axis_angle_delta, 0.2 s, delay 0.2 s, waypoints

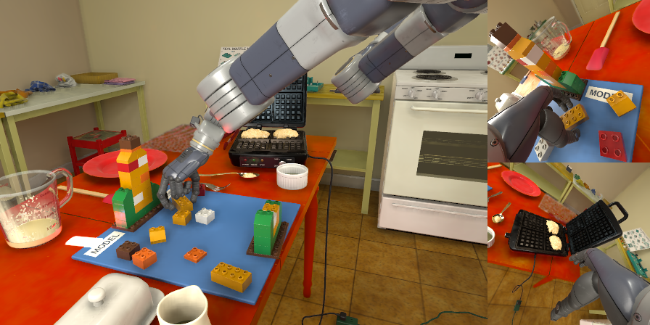R 398 -503 239, 0 0 -100, 100 -1 0, 96, tips 15 -12 123, 21 106 124, 4 106 125, -13 107 122, -28 104 102. L 599 82 26, 0 0 -100, -36 -93 0, 44, tips 15 -17 124, 23 -76 125, 7 -76 125, -10 -40 66, -22 -39 60. Base. Camera -2 584 414, 58 -73 -35, -79 -62 -2

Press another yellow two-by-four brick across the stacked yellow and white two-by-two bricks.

right position: 0.0 0.0 0.0; rotation: -0.20 0.52 0.83 0.6; thumb: 0.0 0.0 0.0
left position: 0.0 0.0 0.1; rotation: 0.06 -0.10 -0.99 0.3; gripper: 3.3; thumb: 0.0 -0.6 0.0; index: 0.0 0.6 0.0; middle: 0.0 0.7 0.0; ring: 0.0 0.0 -0.1; little: 0.0 0.0 0.0
base: 0.0 0.0 0.0
